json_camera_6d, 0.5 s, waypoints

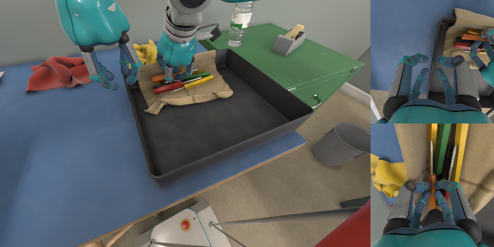R -32 -136 384, -17 29 94, -37 87 -33, 13, tips 0 -13 122, 13 0 122, 0 14 122, -14 0 122. L -127 -90 270, -4 54 84, 24 -81 53, 26, tips 0 20 123, 20 0 123, 0 -20 123, -20 0 124. Base. Head -26 52. Camera 253, 0 -62 -78
{"right": {"position": [-0.032, -0.136, 0.384], "rotation": [0.912, 0.408, 0.042, -0.372, 0.866, -0.333], "gripper": 0.013, "thumb": [0.000, -0.013, 0.122], "index": [0.013, 0.000, 0.122], "middle": [0.000, 0.014, 0.122], "ring": [-0.014, 0.000, 0.122]}, "left": {"position": [-0.127, -0.090, 0.270], "rotation": [-0.971, -0.218, 0.098, 0.237, -0.812, 0.533], "gripper": 0.026, "thumb": [0.000, 0.020, 0.123], "index": [0.020, 0.000, 0.123], "middle": [0.000, -0.020, 0.123], "ring": [-0.020, 0.000, 0.124]}, "base": [0.000, 0.000, 0.000], "head": [-0.450, 0.901]}

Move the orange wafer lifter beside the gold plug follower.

{"right": {"position": [-0.033, -0.136, 0.385], "rotation": [0.912, 0.408, 0.042, -0.372, 0.867, -0.333], "gripper": 0.000, "thumb": [0.000, -0.011, 0.120], "index": [0.007, 0.000, 0.119], "middle": [0.000, 0.008, 0.118], "ring": [-0.008, 0.000, 0.118]}, "left": {"position": [-0.127, -0.090, 0.270], "rotation": [-0.971, -0.218, 0.098, 0.237, -0.812, 0.533], "gripper": 0.026, "thumb": [0.000, 0.020, 0.123], "index": [0.020, 0.000, 0.123], "middle": [0.000, -0.020, 0.123], "ring": [-0.020, 0.000, 0.124]}, "base": [0.000, 0.000, 0.000], "head": [-0.450, 0.901]}
